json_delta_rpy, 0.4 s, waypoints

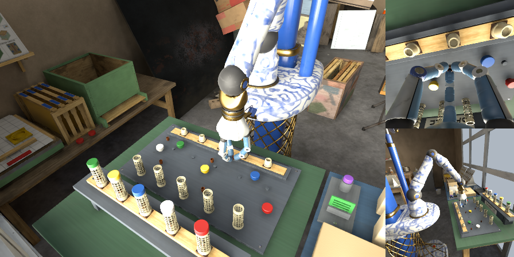R 458 87 43, 0 0 -100, 67 74 0, 7, tips 0 -11 146, 10 6 146, -10 6 146. Base. Camera 946 337 566, -62 -50 -60, -57 82 -9

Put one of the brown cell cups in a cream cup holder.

{"arm": {"position": {"x": -36.2, "y": 14.5, "z": 18.5}, "rotation": {"roll": -0.1, "pitch": 0.1, "yaw": 0.0}, "grip": 0.00, "thumb": {"thumb_x": 0.0, "thumb_y": 4.6, "thumb_z": -2.2}, "index": {"index_x": -6.2, "index_y": -3.3, "index_z": -3.5}, "middle": {"middle_x": 6.4, "middle_y": -3.6, "middle_z": -3.5}}, "base": {"forward": 0.2, "left": 0.1, "turn_left": 0.0}}
